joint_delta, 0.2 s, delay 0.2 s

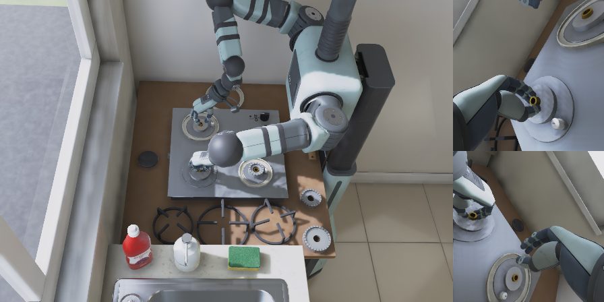R joints 108 11 59 128 66 38 14, 406 -40 165, 0 1 -100, 98 18 0, 14, tips 12 26 105, 20 52 105, 5 53 106, -8 34 55. L joints 100 22 37 124 27 54 -25, 411 103 75, 4 0 -100, -96 26 -4, 14, tips 13 -27 104, 21 -55 105, 5 -52 105, -8 -36 47. Torso joints 824. Base. Camera 432 984 1429, -7 -58 -81, -100 3 6

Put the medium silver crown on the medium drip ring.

R499500499499499501499501t500500500i500500500m500500500r500500500 L528511530527563486542512t500506500i499495500m500493500r500500507 T501 B500500500
